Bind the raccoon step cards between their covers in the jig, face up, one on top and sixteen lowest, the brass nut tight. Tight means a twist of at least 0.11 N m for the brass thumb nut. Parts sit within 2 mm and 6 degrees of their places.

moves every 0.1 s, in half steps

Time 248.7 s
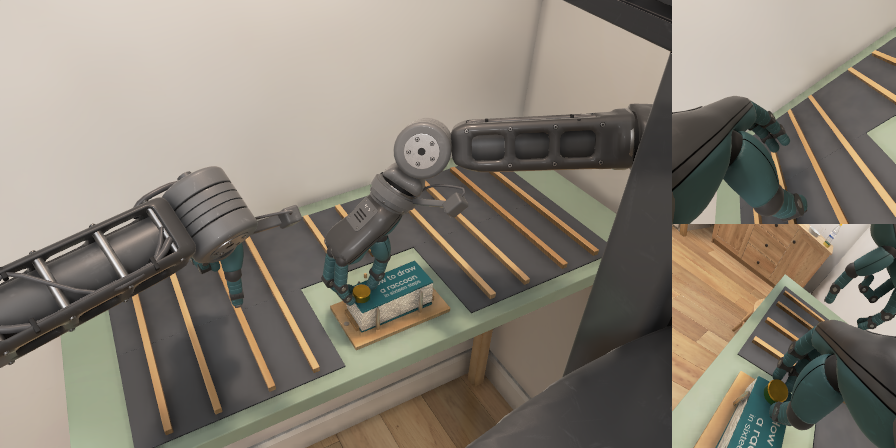C539 R500642389500600501413500451023t513527624i525568626m506562624r490543556e605586380 L456629383499600503542503409060t515491624i524415625m506415625r490460566e406576290

R500498500500400500500t502497500i499503499m500510501r500499505
R500500500500398500500i500499500m500504501r500499505e397502493
R500500500500410500500i500499500r500499505
R500498500501446498500r500499504
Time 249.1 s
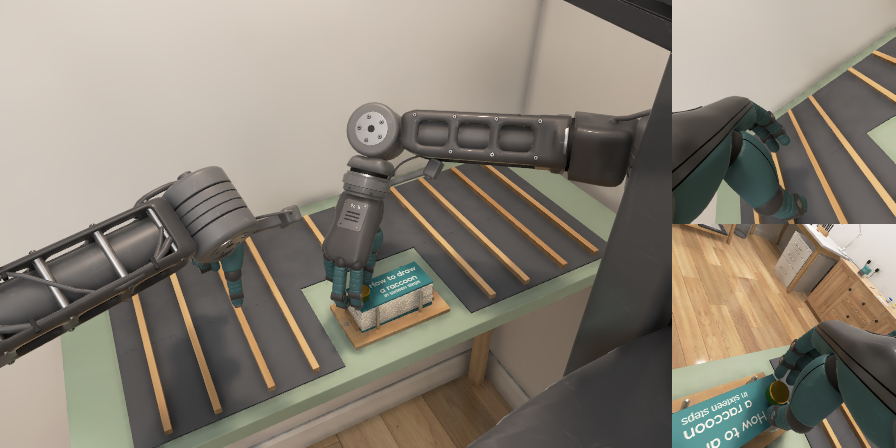C539 R500642389499600500457499410032t515523624i524570625m506571625r490541562e587588379 L456629383499600503542503409060t515491624i524415625m506415625r490460566e406576290

R502498501501480498500r500499503
R502500501
hold
Rt500504500i500496500m500496500
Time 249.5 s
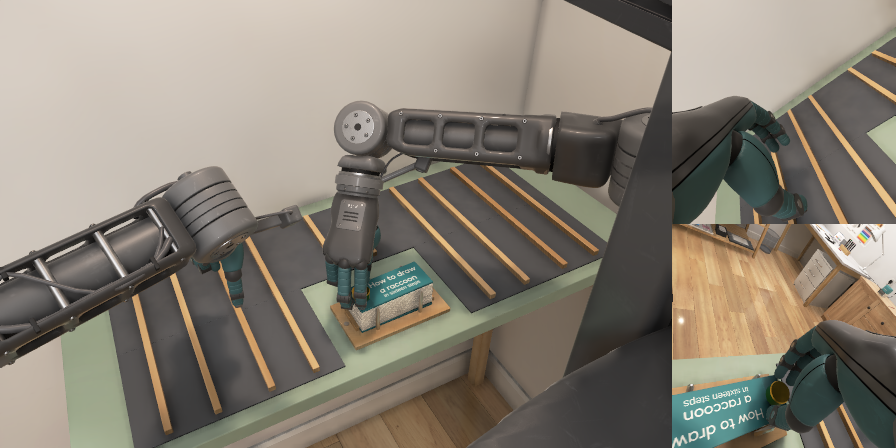C539 R500642389499600500471499404031t515523624i524570625m506570625r490540566e584588378 L456629383499600503542503409060t515491624i524415625m506415625r490460566e406576290

hold
Rt500504500i500496500m500496500
Rt500503500i500495500m500496500
Rt500503500m500496500
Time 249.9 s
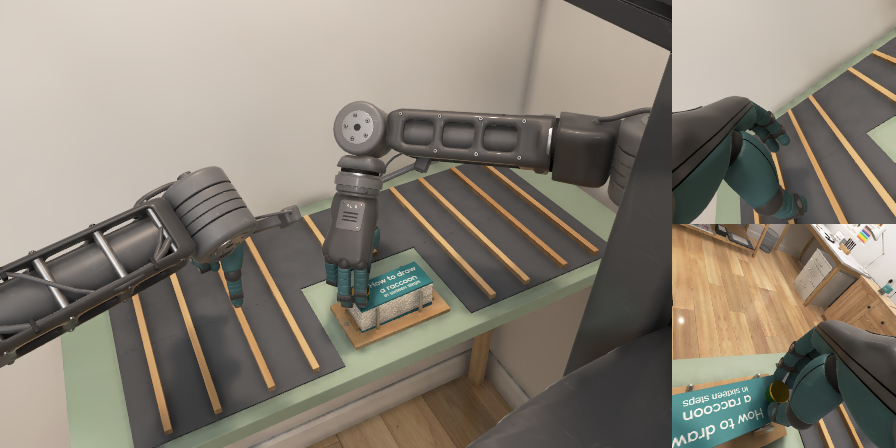C539 R500642389499600500471500404023t515527624i524565625m506565625r490540566e584588378 L456629383499600503542503409060t515491624i524415625m506415625r490460566e406576290

Rt500499500i500498500m500496500
Ri500501500m500496500
Rt500502500i499498500m500501500
Rt501505499i499497499m500500499r500500498
Rr500500497
R502500501500506500500i500497499m500498499
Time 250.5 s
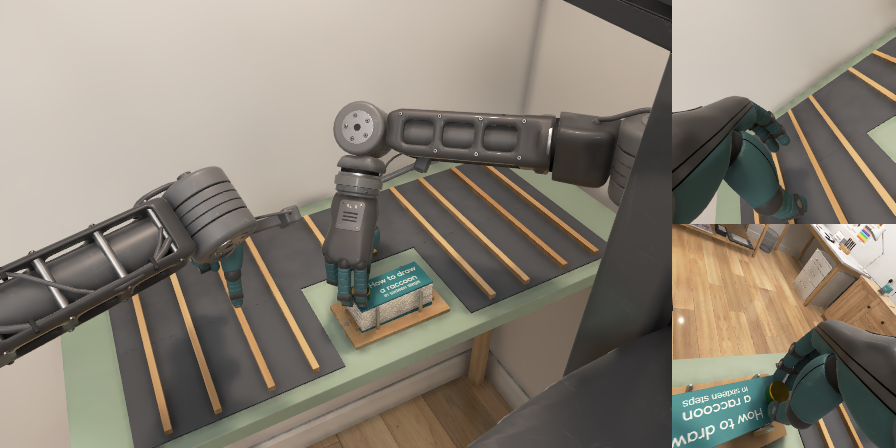C539 R500642389499600500471500404021t515528624i524564625m506563625r490540564e584588378 L456629383499600503542503409060t515491624i524415625m506415625r490460566e406576290

R502500501500526500500i500496499r500501498
R502500501500546500500m500498500r500501498e552500508
R503502499500556500500
R503502499500550500500t501504500
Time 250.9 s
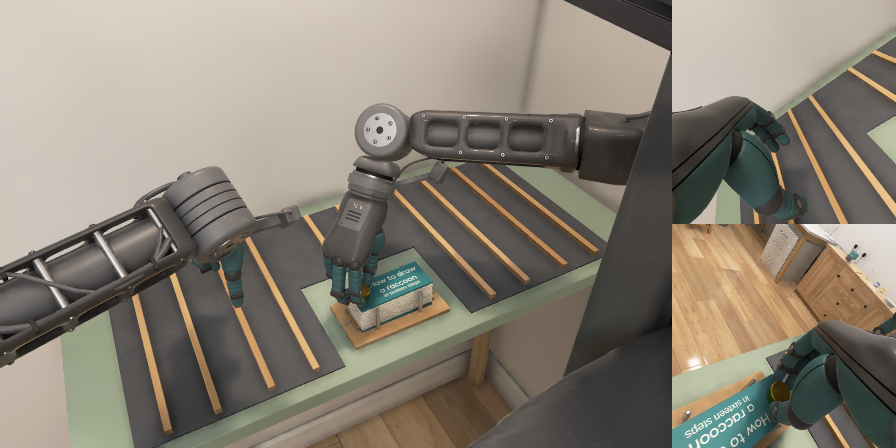C539 R500642389500600500443500418020t514528624i524563625m506564625r490541561e592588379 L456629383499600503542503409060t515491624i524415625m506415625r490460566e406576290

R500500500499530502500m500497499r500500499
Rt502505499i499498500
R500500500500502500500
Rr500500499
hold
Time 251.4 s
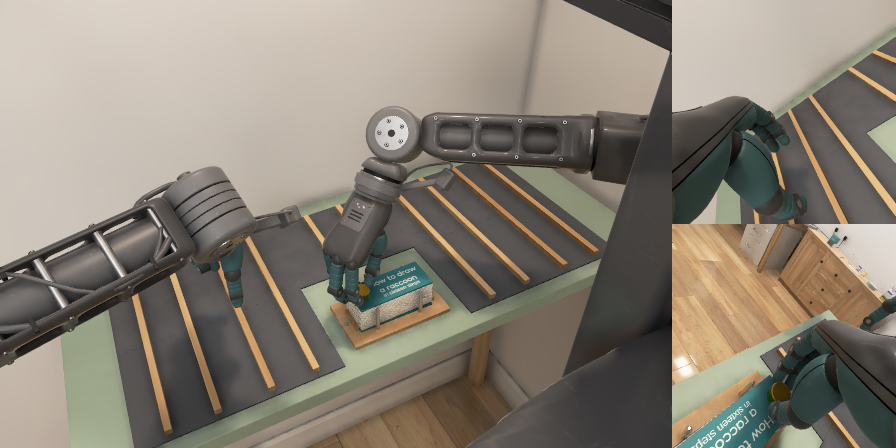C539 R500642389499600500436500423020t514528624i524563626m506564625r490541560e596588380 L456629383499600503542503409060t515491624i524415625m506415625r490460566e406576290

Rt502511498i499496499m500494498
Rt503523492i499489496m499488495
Rt505536484i498483493m499482491r500501499
Rt505537483i497482493m499482491r500501498
R500500500500508500500t505536484m499481491r500501498
R500500500500530500500t505534485r500501498
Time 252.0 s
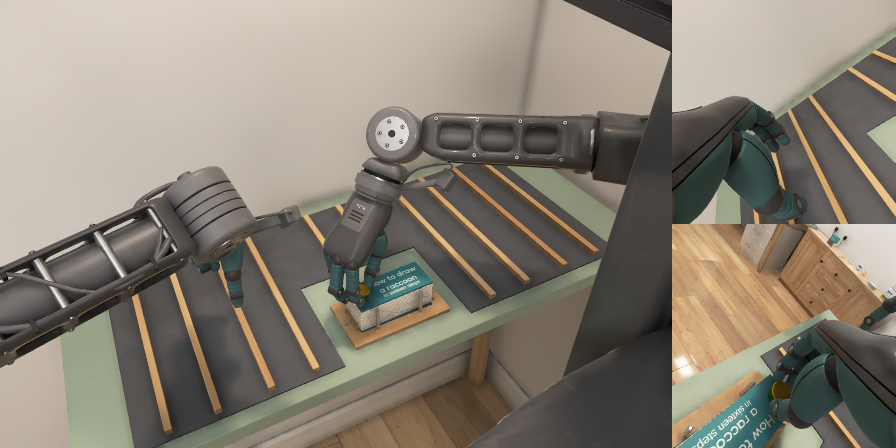C539 R500642389499600500436500423017t514530624i524562625m506563625r490542558e597588380 L456629383499600503542503409060t515491624i524415625m506415625r490460566e406576290

R500500500500550500500t505533486i497484494m500483492r500501498e550488501
R499502502499562502500t506531487i498485495m501484493
R497502501499564502500t509529489i498488496m500486494
R498500499500564500500t511526491i498490497m499487495
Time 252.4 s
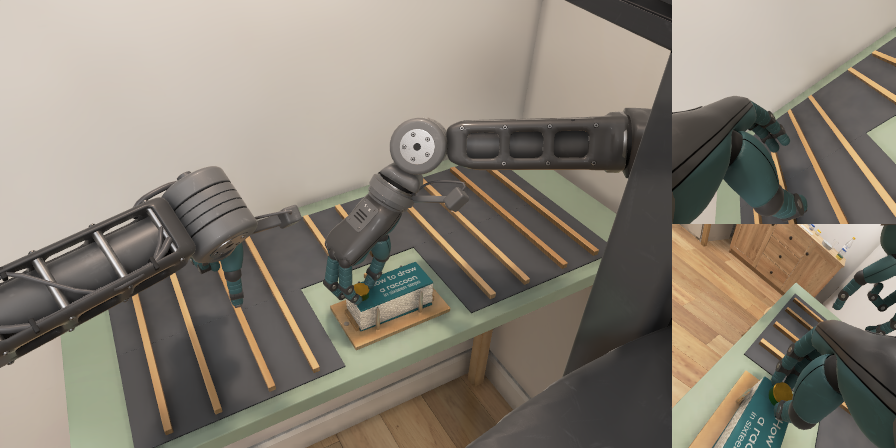C539 R500642389499600500414499450016t509530623i524560625m507563625r490543556e607586380 L456629383499600503542503409060t515491624i524415625m506415625r490460566e406576290

R498500499500556500500t512523492i498493497m498488495e534470500
R497500503500534500500t512521493i498495498m499488495
Rt510520494i499498499m499486495
R498500506502504501500t506520493i499497499m499485494
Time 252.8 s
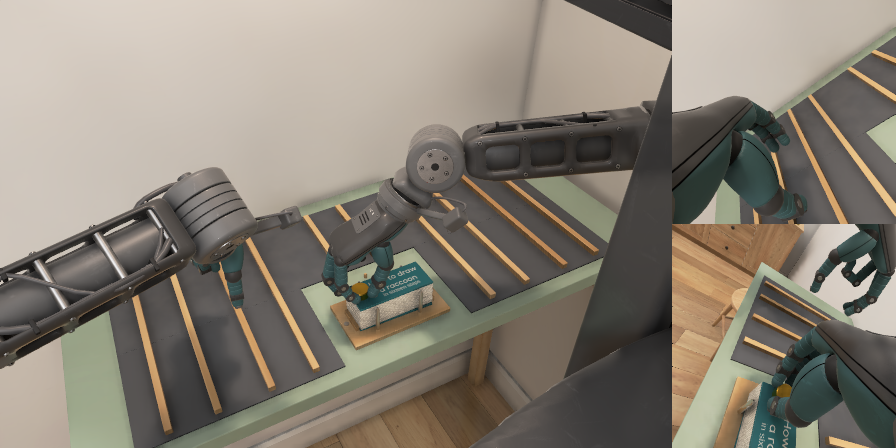C539 R500642388499600500402499479013t520533623i523557624m506564625r490543556e611582380 L456629383499600503542503409060t515491624i524415625m506415625r490460566e406576290

Rt500522492i499495499m499483493
Rt496520492i499495498
Rt497513496i499497499m500489496
R501500511501498498500t498499500i500501500m500498499
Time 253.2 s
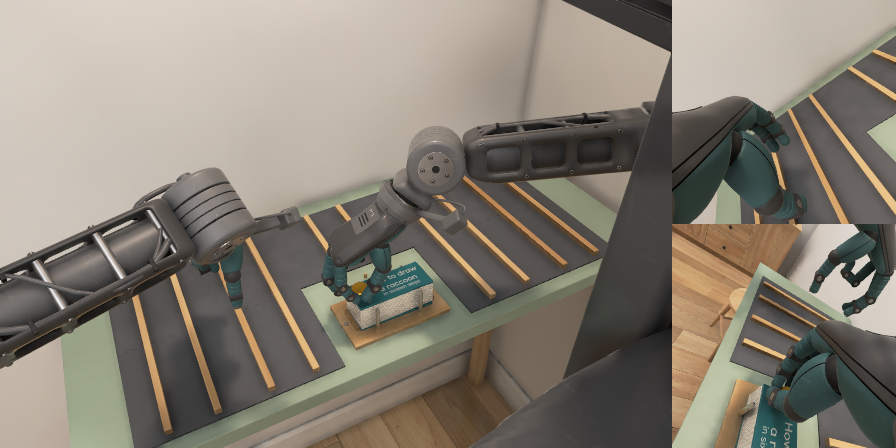C539 R499642387499600500402499479003t524540621i523554623m505562625r490543556e611582380 L456629383499600502542503409060t515491624i524415625m506415625r490460566e406576290

R501500511501486498500t498492502i501504501m500503501
R501502511501454498500t497491502i501506501m500505501e476542497
R501502509503424499500t496488502i501510501m500507500r500500501
R501500504500406500500t492489501i500511501r500498505
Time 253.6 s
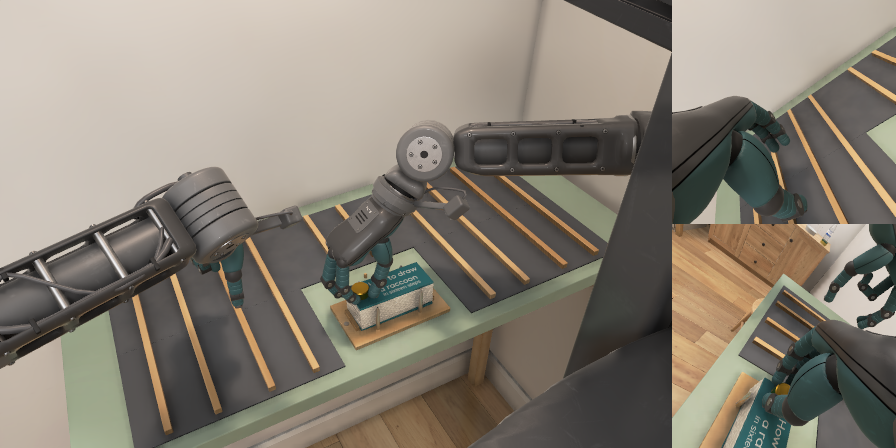C539 R500643389500600501411500454019t523530624i524562624m506567626r490543556e606588380 L457629383499600503542503409060t515491624i524415625m506415625r490460566e406576290

R497498501500398500500t491490501i500511501m501503500r500497506
R498498499500396500500t493495501i500506501r500498507e397500495
R499498497500404500500t497499500i500501500r500499505
R501498498498438499500t500502500
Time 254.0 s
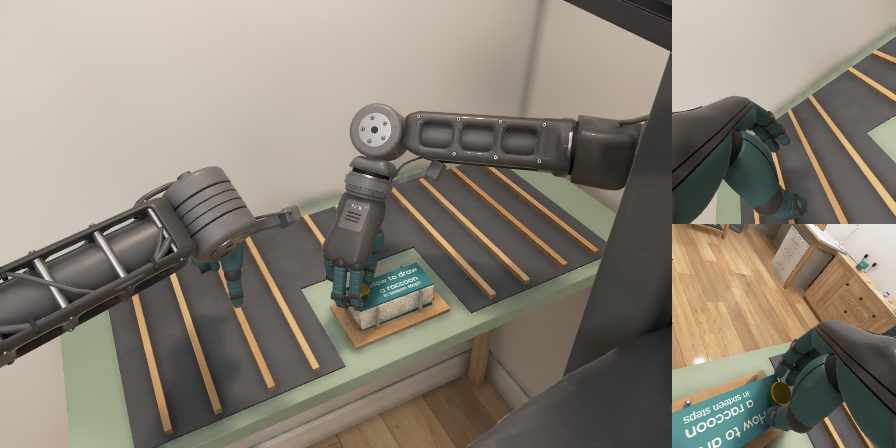C539 R500642389499600501461500408033t515522625i524571625m506570626r490540564e588589379 L456629383499600503542503409060t515491624i524415625m506415625r490460566e406576290

Rr500500502
hold
hold
Rt500505500i500496501m500494500
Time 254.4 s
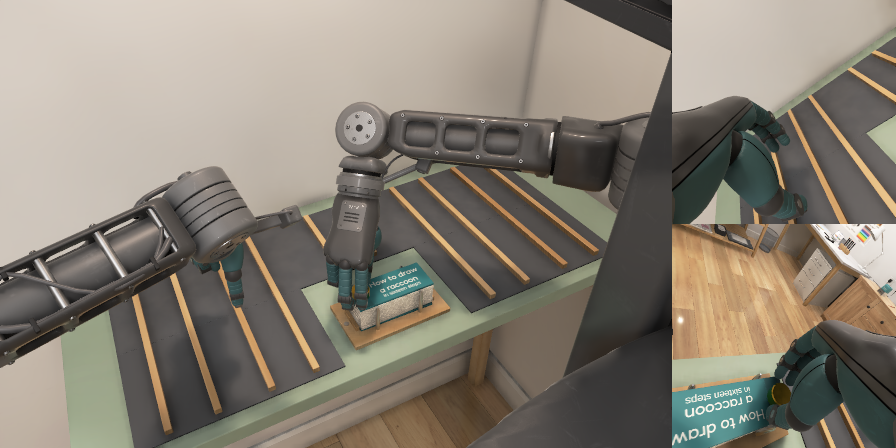C539 R500642389499600500471500404031t515524624i524570625m507570626r490540566e584589378 L456629383499600503542503409060t515491624i524415625m506415625r490460566e406576290

hold
Rt500505500i500495500m500494500
Rt500499500i500493500m500494500
Ri500493500m500494500
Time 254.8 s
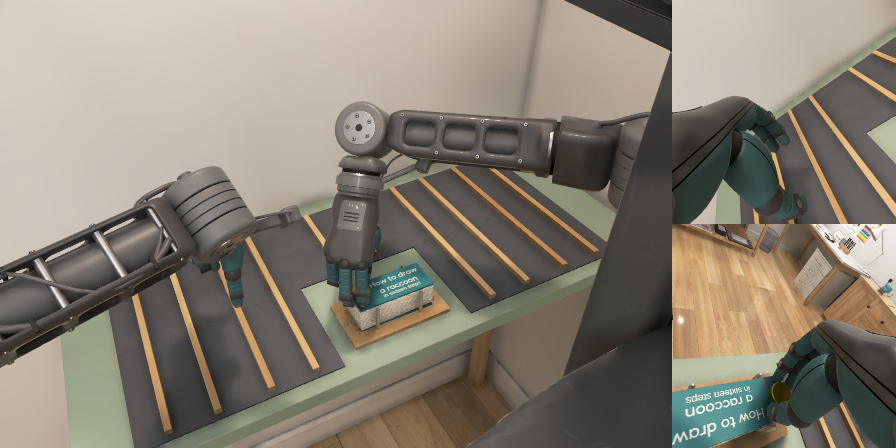C539 R500642389499600500471500404022t515527625i524564626m507564626r490540566e584589378 L456629383499600503542503409060t515491624i524415625m506415625r490460566e406576290

Ri500494500m500499500
Rt500505499i499498499m500498499
Rt500509498i499499499m500497498r500500498
R502500501500504500500t500508499r500500497
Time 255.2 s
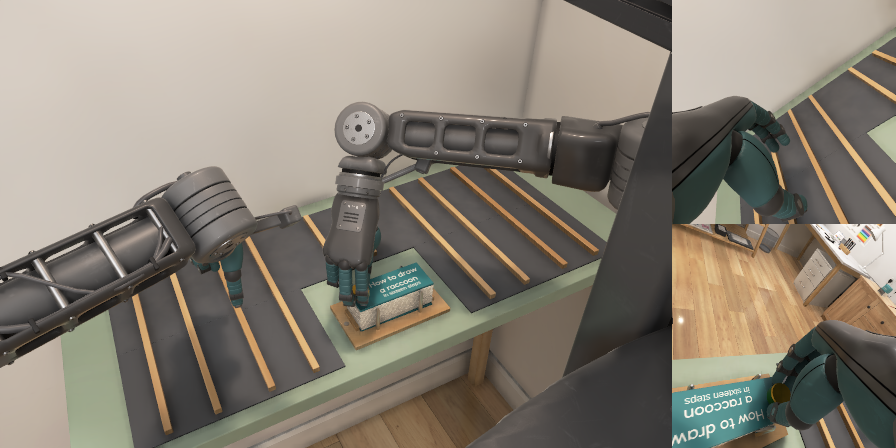C539 R500642389499600500471500404020t515526624i524561626m507562626r490540565e584589378 L456629383499600503542503409060t515491624i524415625m506415625r490460566e406576290

R500500500500524500500
R500500500500544500500t501506499r500500497
R502500501500556500500r500501498e560498508
R502500501500552500500r500501498
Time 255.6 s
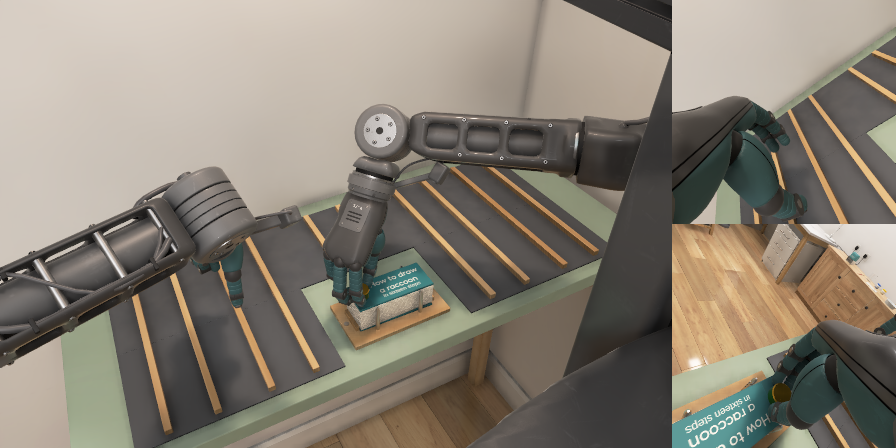C539 R500642389500600500444500417020t514527625i524561626m507563626r490541562e592590379 L456629383499600503542503409060t515491624i524415625m506415625r490460566e406576290

R500500500500532500500
R500500500
R500500500499502502500
Rt502506499i500498499m499494498r500500499
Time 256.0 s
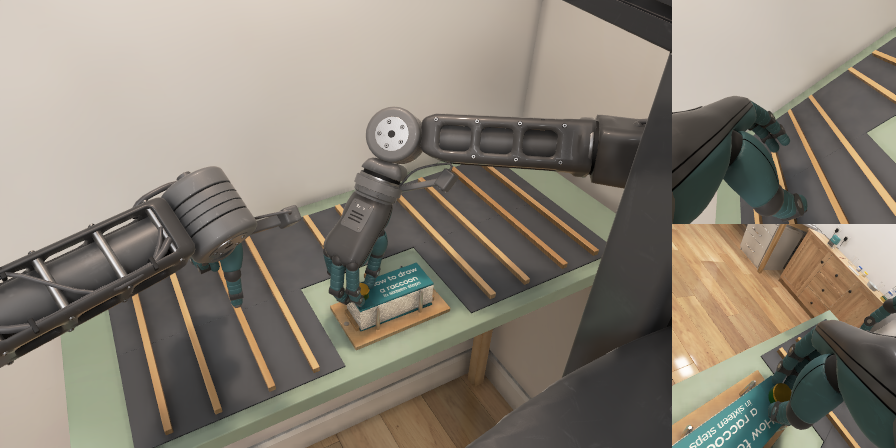C539 R500642389499600500436499423020t514527624i524561626m507563626r490541561e596589379 L456629383499600503542503409060t515491624i524415625m506415625r490460566e406576290

hold
Rt503509498i500497499m499493497
R499500502t504518495i499493498m499489496
Rt505528490i498488496m499485493r500501499
Rt505530488i497487495m499483492r500501498
R500498500500506500500t504529489r500501497
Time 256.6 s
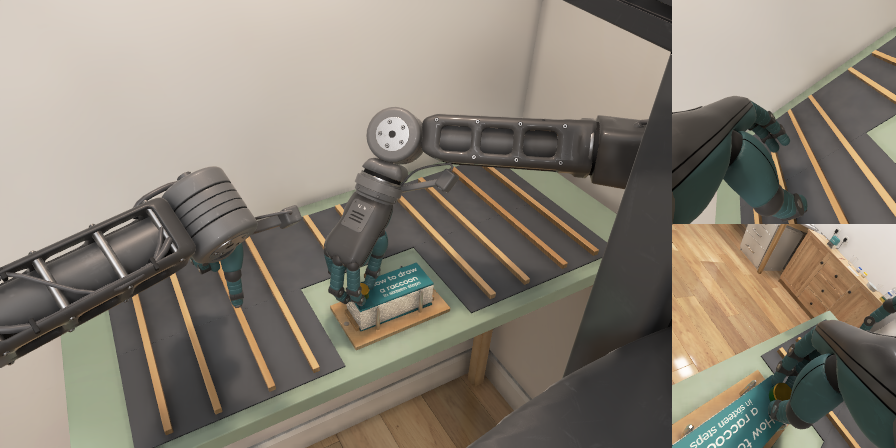C539 R500642389499600500436499423017t515529624i524559625m505562626r490542559e596590379 L456629383499600503542503409060t515491624i524415625m506415625r490460566e406576290

R497498501500528500500
R497498501500550500500t504527490m500484493r500501498
R499498502502562501500t505526490i499489496
R499500504502564501500t507525492i499491497m500486494e550482501
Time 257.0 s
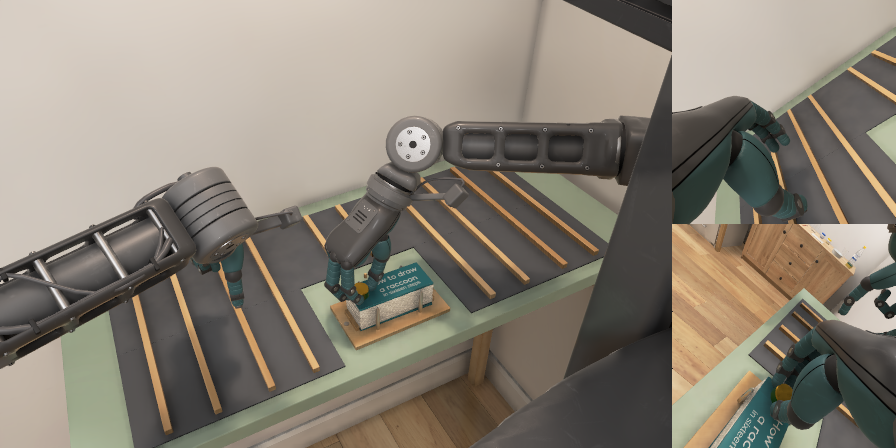C539 R500642388499600501415500448016t512529624i524557624m506563626r490543556e604589379 L456629383499600503542503409060t515491624i524415625m506415625r490460566e406576290

R498500506500566500500t507523493i499494498m499486494
R498498506500560500500t508521494i498495499m499487495
R498498506499538502500t506518494i499497499
Rt503515495i499499499m499487495
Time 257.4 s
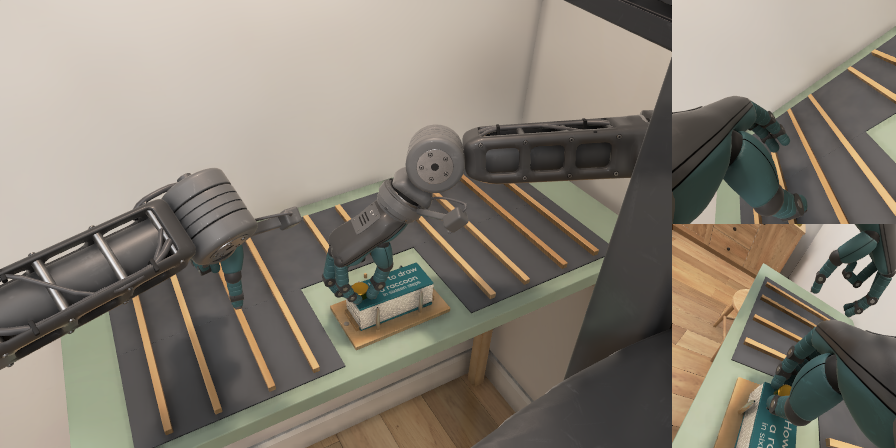C539 R500642388499600500402499478010t520533623i523554624m506564626r490543556e611585379 L456629383499600502542503409060t515491624i524415625m506415625r490460566e406576290

R499498510502504501500t498510497m499488496
Rm499485493
Rt496513496i500498500m499483493
R501500511t498510497m499488495
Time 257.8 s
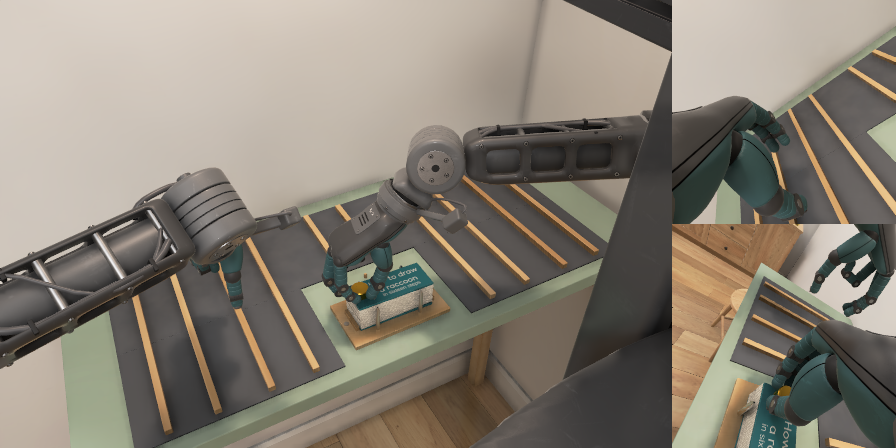C539 R500642388499600500402499479011t519532624i523555624m506563626r490543556e611585379 L456629383499600502542503409060t515491624i524415625m506415625r490460566e406576290

R501500511503504499500t499503499i500499500m500497499
R501500511503506499500t500499500i500502500m500502500
Rt500497500i500505500m500504500
R501500509500502500500t499495500i500508500m500506500
